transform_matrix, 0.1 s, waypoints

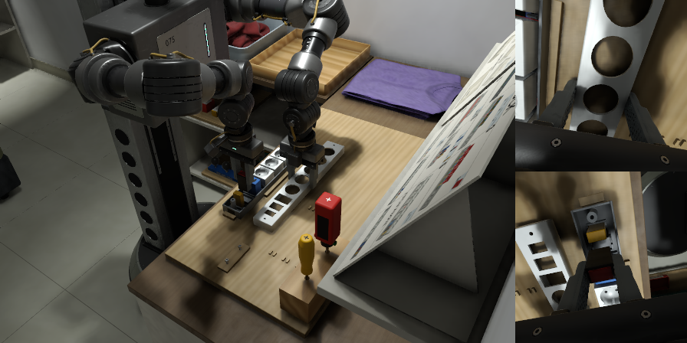R 386 -145 867, 0 0 -100, -100 5 0, 29. L 487 -18 803, 0 0 -100, 100 -5 0, 57. Base. Camera 971 -884 1659, -45 62 -64, 84 54 -7
right matrix: -0.049 -0.999 0.000 0.386 -0.999 0.049 -0.001 -0.145 0.001 0.000 -1.000 0.867; gripper: 0.029
left matrix: 0.049 0.999 -0.001 0.487 0.999 -0.049 0.003 -0.018 0.003 -0.001 -1.000 0.803; gripper: 0.057
base: 0.000 0.000 0.000

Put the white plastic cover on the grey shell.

right matrix: -0.059 -0.998 0.002 0.386 -0.998 0.059 0.002 -0.145 -0.003 -0.001 -1.000 0.830; gripper: 0.000
left matrix: 0.050 0.999 0.000 0.487 0.999 -0.050 -0.002 -0.019 -0.002 0.000 -1.000 0.802; gripper: 0.048
